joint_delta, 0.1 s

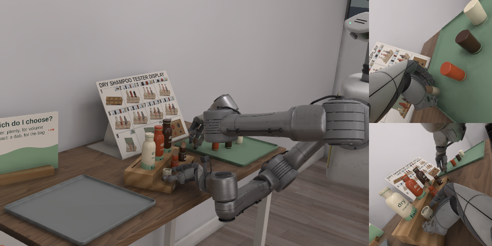R joints 39 -9 -69 74 -45 -108 172, 611 117 881, 95 16 -28, 16 -99 0, 27, tips 14 21 134, 16 81 135, 7 47 80, -11 44 71. L joints 79 1 -83 70 31 -60 46, 681 -256 869, 33 18 -92, -65 76 -9, 31, tips 15 -28 134, 26 -75 135, 7 -74 135, -11 -43 71. Torso joints 680. Base. Camera -22 1462 1497, 39 -88 -28, -90 -42 7

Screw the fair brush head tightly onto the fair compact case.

R500500500501500500500491t502508500i500493500m500500500r500500500 L499499502498502499502490t501494501i499507500m500507500r500500500 B500500500
